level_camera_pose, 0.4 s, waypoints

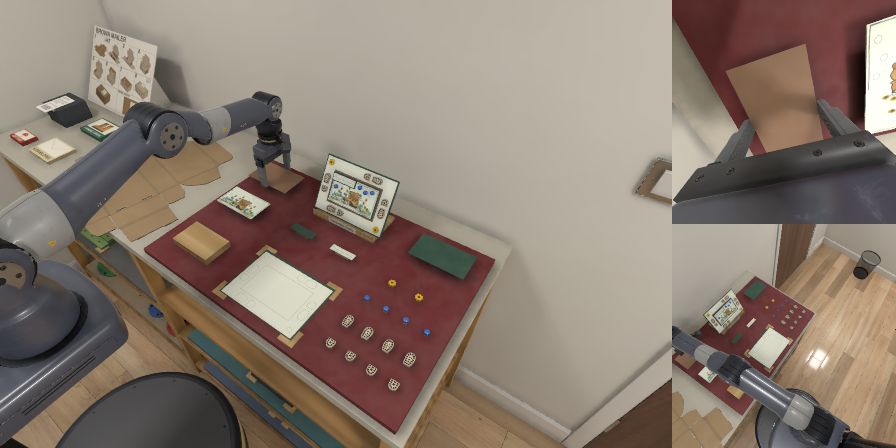R -192 715 974, 0 100 0, -59 0 -81, 91. Base. Camera 764, -1 69 72, 100 1 0
R452679493500600500441500419091 B500500500

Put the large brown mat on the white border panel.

R452677493500600500441500419088
